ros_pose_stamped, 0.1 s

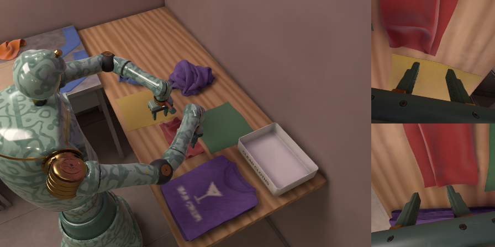R 529 -94 877, -19 -1 -98, 98 1 -19, 50. L 499 141 877, -8 16 -98, -100 -3 8, 50. Base. Camera 198 -813 1984, 27 58 -77, 89 -45 -3
right_pose: {position: {x: 0.5292, y: -0.0941, z: 0.8775}, orientation: {x: -0.699, y: -0.709, z: 0.069, w: 0.065}}
right_gripper: {position: 0.0497}
left_pose: {position: {x: 0.4986, y: 0.1414, z: 0.8772}, orientation: {x: -0.714, y: 0.694, z: 0.086, w: 0.031}}
left_gripper: {position: 0.0498}
base: {forward: 0.0000, left: 0.0000, turn_left: 0.000}

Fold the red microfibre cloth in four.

right_pose: {position: {x: 0.5216, y: -0.1001, z: 0.9003}, orientation: {x: -0.701, y: -0.711, z: 0.038, w: 0.036}}
left_pose: {position: {x: 0.4953, y: 0.1428, z: 0.8996}, orientation: {x: -0.714, y: 0.697, z: 0.059, w: 0.032}}
base: {forward: -0.0001, left: 0.0000, turn_left: 0.000}
